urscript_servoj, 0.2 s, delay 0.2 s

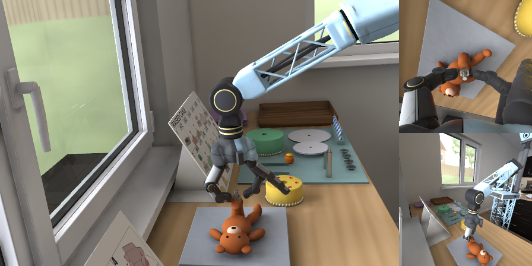R joints -62 68 -43 66 45 63 154, 696 554 882, -2 -2 -100, -72 -69 3, 30, tips 0 -28 158, 30 121 161, 0 26 160, -30 122 159. Torso joints 557. Camera 235 1447 1398, 51 -81 -31, -86 -51 -9
servoj([-1.0800, 1.1915, -0.7419, 1.1541, 0.7795, 1.0998, 2.6894])
rq_move(205)
set_thumb([0.000, -0.028, 0.158])
set_index([0.030, 0.121, 0.161])
set_middle([0.000, 0.026, 0.160])
set_ring([-0.030, 0.122, 0.159])
set_torso([0.557])

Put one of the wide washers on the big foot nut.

servoj([-1.0804, 1.1873, -0.7432, 1.1554, 0.7777, 1.1026, 2.6893])
rq_move(206)
set_thumb([0.000, -0.027, 0.158])
set_index([0.030, 0.126, 0.156])
set_middle([0.000, 0.025, 0.160])
set_ring([-0.030, 0.125, 0.157])
